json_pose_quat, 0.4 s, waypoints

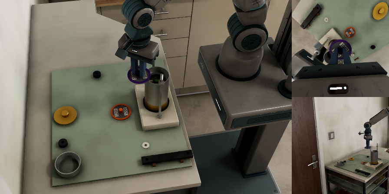R 445 98 229, 0 0 -100, 80 -60 0, 13. Base. Camera 580 893 1059, -13 -63 -76, -98 19 0
{"arm": {"position": [0.445, 0.098, 0.229], "rotation": [0.000, -0.894, -0.448, -0.002], "gripper": 0.013}, "base": [0.000, 0.000, 0.000]}

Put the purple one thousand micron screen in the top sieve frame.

{"arm": {"position": [0.384, 0.078, 0.219], "rotation": [0.000, -0.894, -0.447, 0.001], "gripper": 0.000}}
